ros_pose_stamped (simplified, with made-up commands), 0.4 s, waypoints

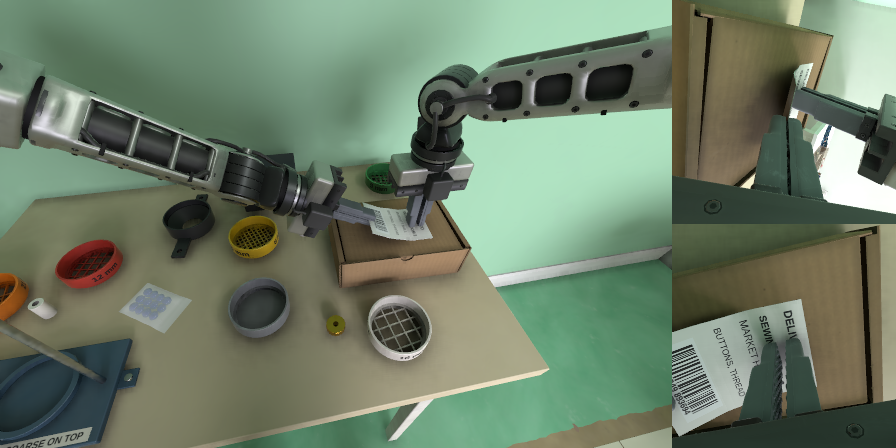R 481 -131 82, 0 0 -100, 19 -98 0, 6. L 465 -42 99, 16 -87 -47, 8 -46 88, 0. Base. Head 1 45. Camera 120 2 427, 71 1 -71, 2 -100 0
right_pose: {position: {x: 0.4808, y: -0.1309, z: 0.0816}, orientation: {x: -0.996, y: -0.095, z: 0.000, w: 0.001}}
right_gripper: {position: 0.0057}
left_pose: {position: {x: 0.4655, y: -0.0419, z: 0.0993}, orientation: {x: 0.853, y: 0.075, z: 0.048, w: 0.514}}
left_gripper: {position: 0.0000}
base: {forward: 0.0000, left: 0.0000, turn_left: 0.000}
head: {pan: 0.021, tilt: 0.789}

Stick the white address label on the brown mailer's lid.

right_pose: {position: {x: 0.4808, y: -0.1317, z: 0.0774}, orientation: {x: -0.996, y: -0.094, z: 0.001, w: 0.001}}
right_gripper: {position: 0.0079}
left_pose: {position: {x: 0.4655, y: -0.0419, z: 0.0983}, orientation: {x: 0.854, y: 0.075, z: 0.047, w: 0.513}}
left_gripper: {position: 0.0175}
base: {forward: -0.0001, left: 0.0000, turn_left: 0.001}
head: {pan: 0.023, tilt: 0.788}
